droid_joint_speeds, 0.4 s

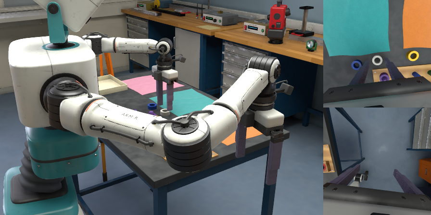R joints 86 58 -73 92 -92 104 -147, 485 -355 115, 0 0 -100, 0 -100 0, 128. L joints 80 55 -81 86 -96 90 44, 507 347 14, -1 0 -100, 23 -97 0, 61. Torso joints 351. Base. Camera -26 -1048 628, 32 86 -39, 93 -35 -2

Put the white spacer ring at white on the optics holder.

[0.00, 0.00, 0.00, 0.00, 0.00, 0.00, 0.00, 0.00, -0.11, -0.02, -0.03, -0.03, -0.05, -0.13, -0.01, 0.52, 0.000, 0.000, 0.000, 0.000]
